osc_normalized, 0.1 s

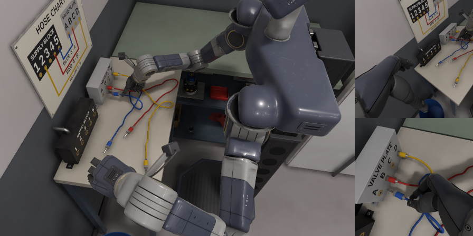R 536 -136 61, 50 38 -78, 0 -90 -44, 0, tips 16 38 126, 16 54 126, 6 45 63, -10 43 55, -22 42 51. L 377 369 324, 3 -27 -96, -91 40 -14, 96, tips 15 12 123, 21 -106 124, 4 -106 125, -13 -107 122, -28 -104 102. Base. Camera 236 620 909, 4 -61 -79, -99 -13 5

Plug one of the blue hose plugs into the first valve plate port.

[0.001, 0.027, 0.007, 0.000, 0.000, 0.000, 0.99, 0.000, 0.000, 0.000, 0.000, 0.000, 0.000, 0.000, 0.000, 0.000, 0.000, 0.000, 0.000, 0.000, 0.000, 0.000, 0.000, 0.000, 0.000, 0.000, 0.000, 0.000, -1.00, 0.000, 0.000, 0.000, 0.000, 0.000, 0.000, 0.000, 0.000, 0.000, 0.000, 0.000, 0.000, 0.000, 0.000, 0.000, 0.000, 0.000, 0.000]
